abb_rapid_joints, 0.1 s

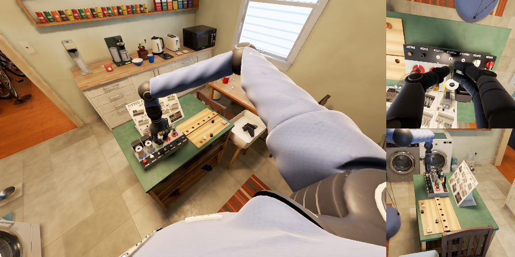R joints 91 20 -105 107 -75 -5 59, 681 30 1030, 0 0 -100, -45 89 0, 5, tips 0 -13 176, 15 15 178, -15 14 178. Torso joints 901. Base. Head -17 49. Camera 149 -12 1716, 62 -20 -76, -29 -96 1
MoveAbsJ [90.7,19.5,-105.3,106.5,-75.0,-4.6,59.4], vmax, fine, tool0;
g_MoveTo 4.8;
Set_thumb [0.0,-12.9,176.2];
Set_index [15.2,14.5,178.1];
Set_middle [-15.2,14.2,177.9];
Set_torso [900.6];
Set_base [0.0,0.0,0.0];
Set_head [-16.9,48.5];

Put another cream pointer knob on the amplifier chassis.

MoveAbsJ [91.5,14.7,-109.0,105.5,-71.4,-4.4,65.9], vmax, fine, tool0;
g_MoveTo 0.0;
Set_thumb [0.0,10.0,165.2];
Set_index [15.2,-4.5,170.1];
Set_middle [-15.2,-4.8,169.9];
Set_torso [901.6];
